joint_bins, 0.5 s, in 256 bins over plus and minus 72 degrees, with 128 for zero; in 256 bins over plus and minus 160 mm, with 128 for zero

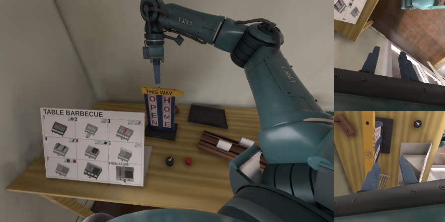R joints 120 36 -99 74 -70 105 150, 516 -229 1126, 0 -1 -100, -93 36 -1, 40. L joints 160 58 -116 106 -47 113 129, 310 288 1213, 1 0 -100, -98 18 -1, 40. Torso joints 349. Base. Head -29 37. Camera 105 -43 1291, 70 -39 -60, -49 -87 0

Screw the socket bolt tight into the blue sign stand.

done
